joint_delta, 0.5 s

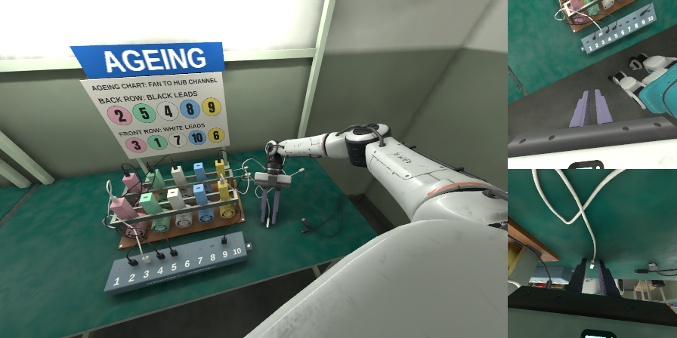R joints 75 42 -107 58 -49 89 -133, 401 -263 17, -54 46 -71, -65 -76 0, 28. L joints 118 67 -84 120 117 -111 25, 329 292 340, 0 0 -100, -56 -83 0, 14. Torso joints 391. Base. Head -31 42. Camera 141 -43 566, 63 -39 -67, -52 -85 0

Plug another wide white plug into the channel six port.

R505504501508499501506472 B500500500 E500500
